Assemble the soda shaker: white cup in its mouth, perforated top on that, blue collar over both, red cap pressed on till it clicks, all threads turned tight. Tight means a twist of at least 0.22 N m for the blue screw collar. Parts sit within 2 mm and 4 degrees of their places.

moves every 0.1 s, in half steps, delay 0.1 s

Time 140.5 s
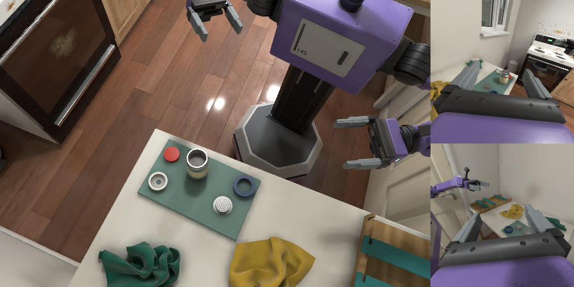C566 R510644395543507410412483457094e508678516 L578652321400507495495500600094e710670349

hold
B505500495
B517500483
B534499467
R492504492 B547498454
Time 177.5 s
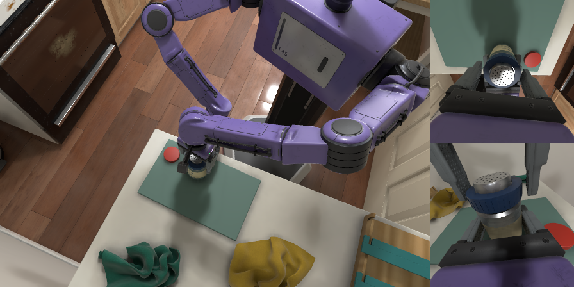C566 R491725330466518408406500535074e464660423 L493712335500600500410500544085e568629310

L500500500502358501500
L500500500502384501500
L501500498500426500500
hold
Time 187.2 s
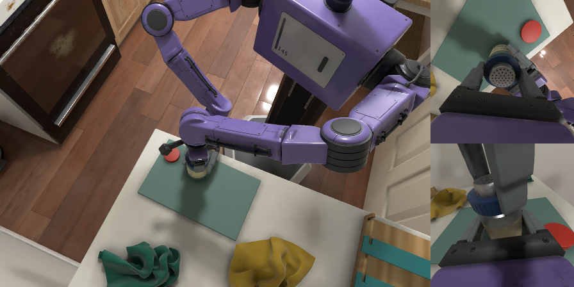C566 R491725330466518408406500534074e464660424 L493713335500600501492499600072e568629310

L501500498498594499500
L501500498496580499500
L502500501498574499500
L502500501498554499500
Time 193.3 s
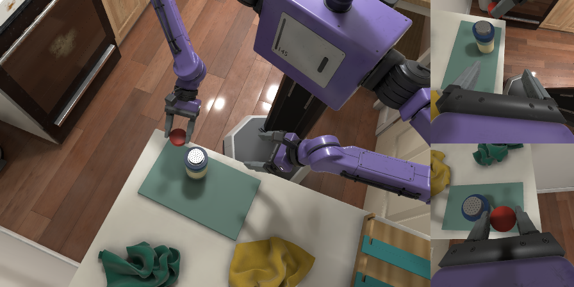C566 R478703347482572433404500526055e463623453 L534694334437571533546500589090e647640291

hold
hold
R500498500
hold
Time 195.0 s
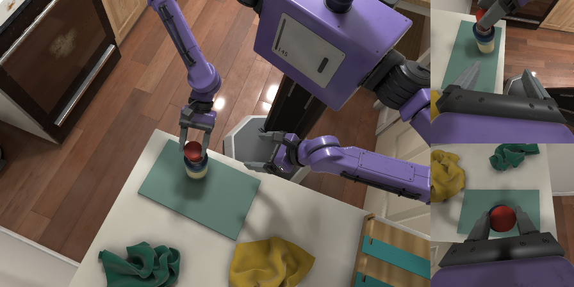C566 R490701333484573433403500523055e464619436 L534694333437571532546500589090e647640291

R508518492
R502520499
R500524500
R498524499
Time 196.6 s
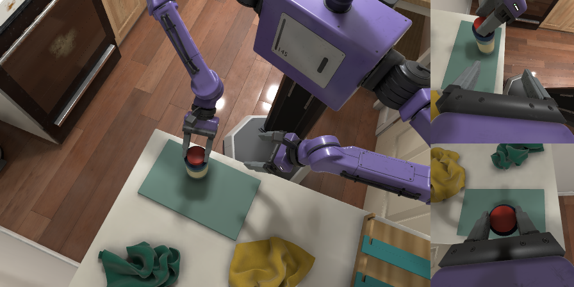C566 R491704332484573433403500523055e464622431 L534694334437571532546500589090e647640291

hold
R499504502
R499512502500500500521
hold
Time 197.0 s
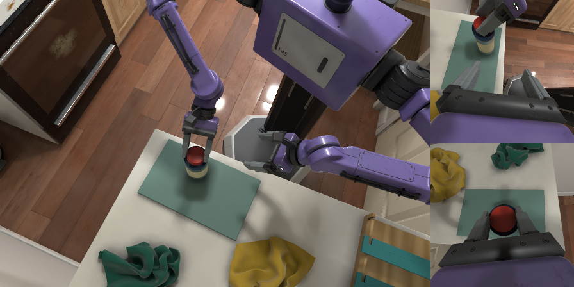C566 R491704332484572433403500523055e464622431 L534694333437571533546500589090e647640291

hold
hold
R502500501
hold
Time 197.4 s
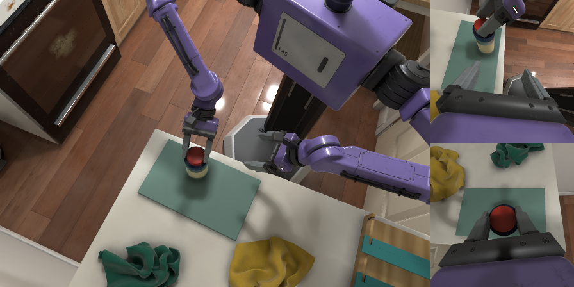C566 R491706332484573433403500523066e464623431 L534694334437571532546500589090e647640291

hold
hold
R498498501
R490478506500502500500
R477454515500506500500
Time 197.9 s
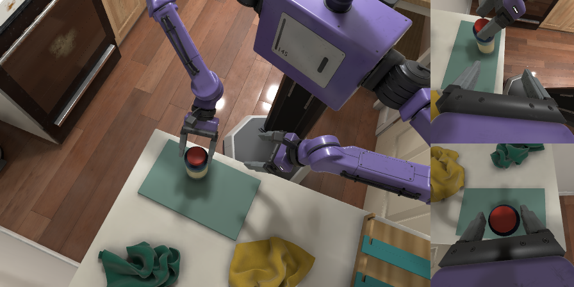C566 R491705332484573433403500523076e464623431 L534694334437571533546500589090e647640291

R451440536498512499500
R424440558498516501500
R402456577498518501500
R393472583498520501500e506504624
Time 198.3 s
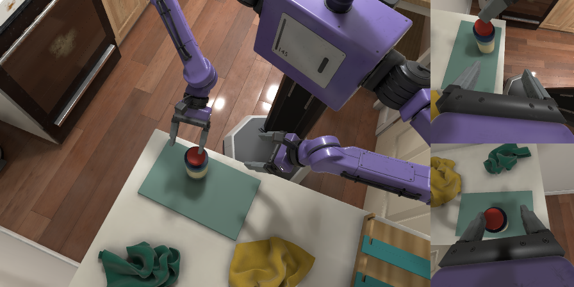C566 R483696338480572433404500529076e464619441 L534694333437571533546500589090e647640291

R397486580498520499500
R410496571500518500500
R433500554500512500500
R455502535
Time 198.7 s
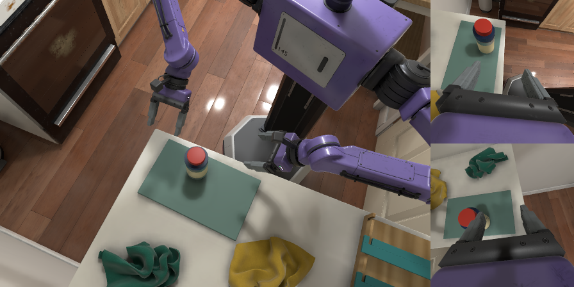C566 R466694351473571435408500539076e466621461 L534694334437571533546500589090e647639291

R476502518
R490500508
hold
hold
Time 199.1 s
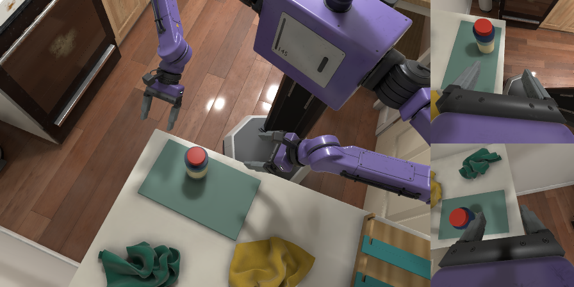C566 R462694355472571435409500540076e467623467 L534694334437571533546500589090e647639291

hold
hold
hold
hold
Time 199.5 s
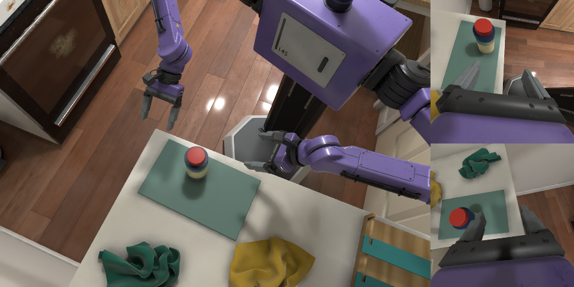C566 R462694355472571436409500541076e467623467 L534694334437571532546500589090e647639291

hold
hold
hold
hold
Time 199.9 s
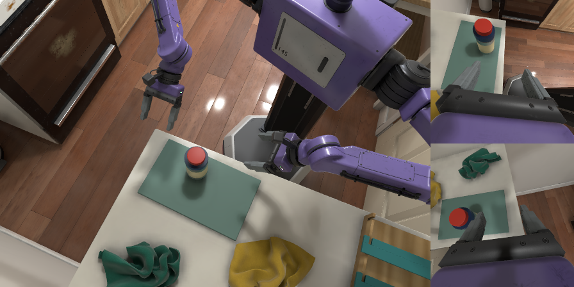C566 R462694355472571436409500541076e467623467 L534694334437571532546500589090e647639291

done
